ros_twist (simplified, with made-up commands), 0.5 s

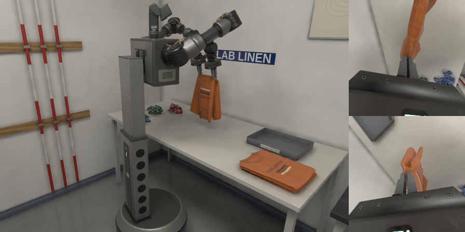R 482 -91 448, 23 -2 -97, -97 11 -23, 5. L 501 109 447, 22 -2 -97, -97 11 -23, 3. Base. Camera -647 -1426 736, 48 81 -32, 86 -51 1

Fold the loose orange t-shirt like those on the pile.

right_twist: {linear: {x: -0.091, y: 0.039, z: 0.001}, angular: {x: 0.07, y: 0.21, z: -0.48}}
right_gripper: {position: 0.004}
left_twist: {linear: {x: -0.001, y: 0.012, z: 0.001}, angular: {x: 0.07, y: 0.22, z: -0.48}}
left_gripper: {position: 0.002}
cmd_vel: {linear: {x: 0.000, y: 0.000}, angular: {z: 0.000}}
